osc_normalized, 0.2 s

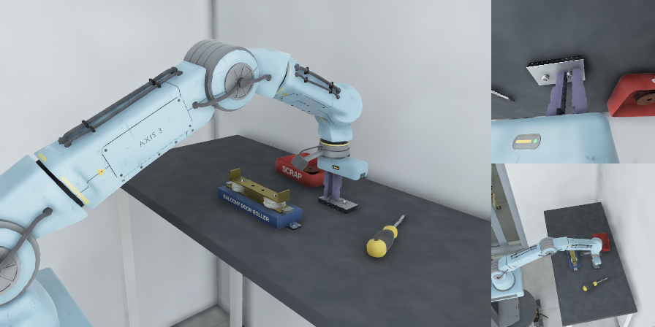R 733 2 27, 0 1 -100, -6 100 1, 10. Base. Camera 9 -577 412, 60 73 -33, 77 -63 1

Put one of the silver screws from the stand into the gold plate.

[0.000, 0.000, 0.031, 0.000, 0.000, 0.000, 1.00, 0.000, 0.000, 0.000]
